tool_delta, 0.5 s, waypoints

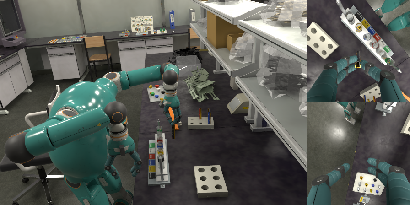R -150 602 747, 0 100 0, 96 0 27, 42, tips 0 -30 146, 12 29 146, -12 29 147. L 39 660 1195, -1 100 -1, -68 0 73, 6, tips 0 11 146, 12 -11 147, -12 -13 147. Base. Camera 1702, -3 42 91, 100 8 0

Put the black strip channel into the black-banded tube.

R500500499499500500499t500501500i500500500m500500500 L612467496500500569494t500495498i500504499m500505499 B501500500
